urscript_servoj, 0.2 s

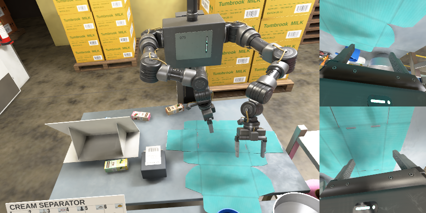R joints 91 2 -101 87 -68 3 82, 501 41 895, -1 20 -98, -100 -7 -1, 110. L joints 88 23 -102 75 -54 -21 136, 724 186 901, 53 -6 -85, 5 100 -4, 100. Torso joints 732. Base. Camera 1298 -145 1685, -77 -7 -63, -1 100 -9
servoj([1.5865, 0.0308, -1.7588, 1.5199, -1.1798, 0.0509, 1.4244]) # right
rq_move(0) # right
servoj([1.5408, 0.4024, -1.7870, 1.3103, -0.9378, -0.3641, 2.3793]) # left
rq_move(23) # left
set_torso([0.732])
set_base([0.000, 0.000, 0.0000])

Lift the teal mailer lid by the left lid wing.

servoj([1.4782, -0.0021, -1.7899, 1.4068, -1.1270, -0.0417, 1.4950]) # right
servoj([1.5411, 0.4030, -1.7869, 1.3116, -0.9381, -0.3647, 2.3799]) # left
set_base([0.000, 0.000, 0.0001])
